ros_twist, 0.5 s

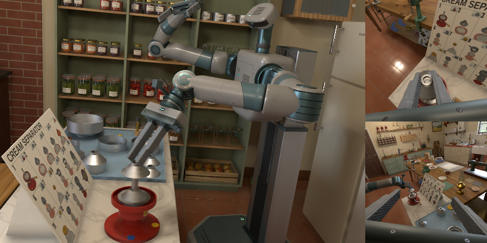R 464 -52 598, 55 77 -33, 73 -63 -27, 128. L 678 614 218, 56 39 -73, 56 -83 0, 27. Base. Camera 801 1526 601, -25 -93 -28, -97 23 9

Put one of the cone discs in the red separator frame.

right_twist: {linear: {x: 0.000, y: 0.000, z: 0.000}, angular: {x: 0.00, y: 0.00, z: 0.00}}
right_gripper: {position: 0.128}
left_twist: {linear: {x: 0.000, y: 0.002, z: -0.008}, angular: {x: 0.00, y: 0.00, z: 0.00}}
left_gripper: {position: 0.017}
cmd_vel: {linear: {x: 0.000, y: 0.000}, angular: {z: 0.000}}
